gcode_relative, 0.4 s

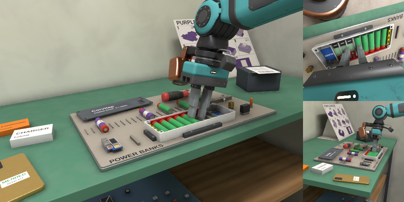R 438 63 888, 1 25 -97, 4 97 25, 23. Camera 25 431 1106, 82 -47 -32, -51 -86 -5

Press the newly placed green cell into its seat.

G91 G1 X8.2 Y1.0 Z31.9 A0.0 B0.0 C0.0 S22.1
